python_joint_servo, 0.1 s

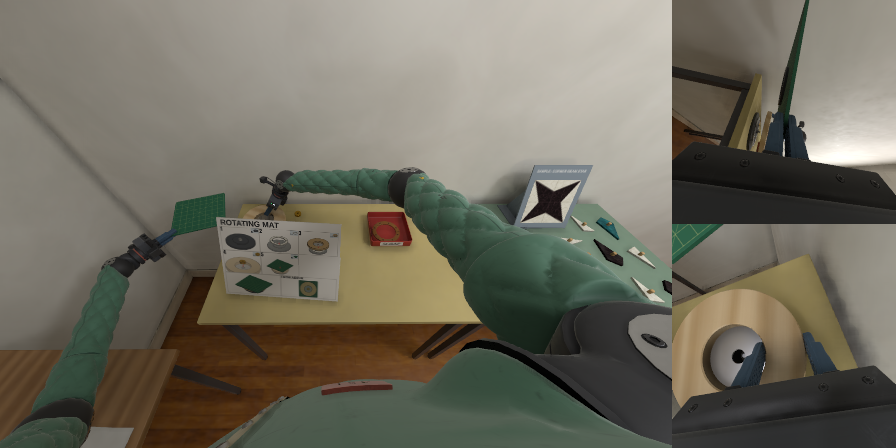R joints 68 15 -93 62 -91 41 -28, 952 102 67, 21 51 -84, 93 -36 1, 53. L joints 20 34 -7 62 129 -60 -10, 880 490 87, 65 -76 0, 0 0 100, 5. Torso joints 857. Base. Head -14 48. Camera 144 -15 814, 64 -17 -75, -25 -97 1
right.servo_j([1.189, 0.258, -1.618, 1.075, -1.582, 0.724, -0.481])
right.gripper.move(0.053)
left.servo_j([0.341, 0.591, -0.125, 1.082, 2.255, -1.042, -0.168])
left.gripper.move(0.005)
torso.move(0.857)
base.move(0.000, 0.000, 0.000)
head.move(-0.250, 0.838)

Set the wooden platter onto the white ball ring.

right.servo_j([1.183, 0.258, -1.612, 1.070, -1.571, 0.725, -0.493])
right.gripper.move(0.043)
left.servo_j([0.340, 0.587, -0.118, 1.080, 2.262, -1.048, -0.177])
left.gripper.move(0.000)
